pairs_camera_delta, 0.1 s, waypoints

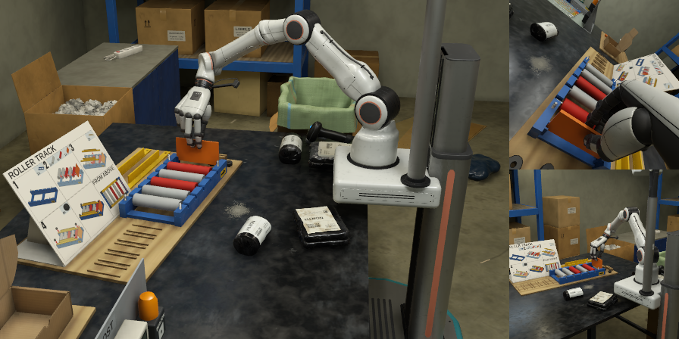R -205 -98 2234, -6 93 37, -35 33 -88, 1, tips 21 55 176, 34 76 178, 9 77 178, -15 60 80, -31 59 72. Base. Camera 977, 0 -91 -42

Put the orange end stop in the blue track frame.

position x=+0 y=+4 z=+2 rotation rx=+0.4 ry=-0.2 rz=+0.1 grip=-1 thumb thumb_x=+2 thumb_y=+19 thumb_z=-6 index index_x=-2 index_y=-9 index_z=-4 middle middle_x=-1 middle_y=-9 middle_z=-5 ring ring_x=+0 ring_y=+0 ring_z=+0 little little_x=+1 little_y=+0 little_z=+0 | base forward=+0 left=+0 turn_left=+0.0
